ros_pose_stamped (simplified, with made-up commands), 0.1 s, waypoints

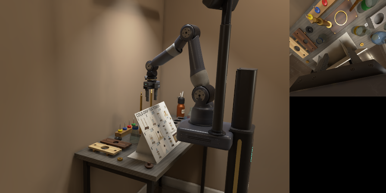R 432 -66 289, -1 -1 -100, -35 -94 1, 62. Base. Camera -305 1444 614, 46 -87 -18, -88 -47 3
pose: {position: {x: 0.4323, y: -0.0658, z: 0.2890}, orientation: {x: 0.984, y: -0.179, z: -0.005, w: 0.005}}
gripper: {position: 0.0623}
base: {forward: 0.0000, left: 0.0000, turn_left: 0.000}

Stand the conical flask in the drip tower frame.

pose: {position: {x: 0.4755, y: 0.0004, z: 0.2406}, orientation: {x: 0.973, y: -0.229, z: -0.003, w: 0.001}}
base: {forward: 0.0003, left: -0.0006, turn_left: 0.000}
